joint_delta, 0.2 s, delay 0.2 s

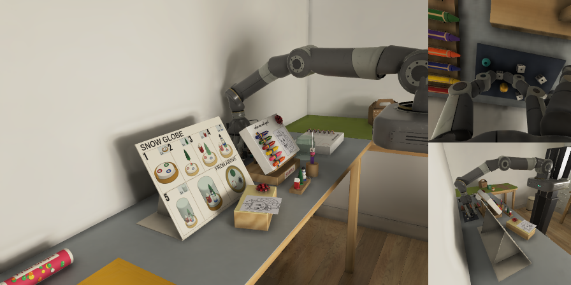R joints 12 80 -7 38 -17 80 -135, 766 -191 30, -9 -1 -100, -11 99 0, 13, tips 0 -19 176, 30 124 157, 0 17 178, -30 122 160. Torso joints 835. Camera 4 1113 518, 56 -79 -27, -82 -56 -6

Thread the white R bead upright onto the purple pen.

R500500500500500500500487t500510497i500487510m500485494r500489508
